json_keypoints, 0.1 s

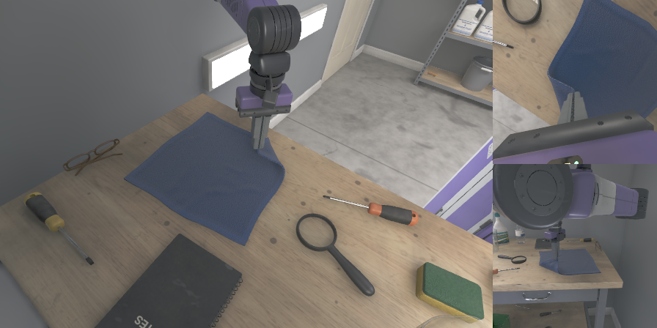R 327 441 67, 0 0 -100, 62 79 -1, 3. Camera 81 864 499, 37 -58 -72, -79 -60 8
{"arm": {"points": [327.6, 441.4, 186.5, 320.1, 432.0, 66.6, 334.2, 449.9, 66.5]}}

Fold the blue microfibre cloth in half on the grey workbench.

{"arm": {"points": [352.8, 491.5, 194.1, 345.8, 480.6, 74.2, 358.9, 501.1, 74.0]}}
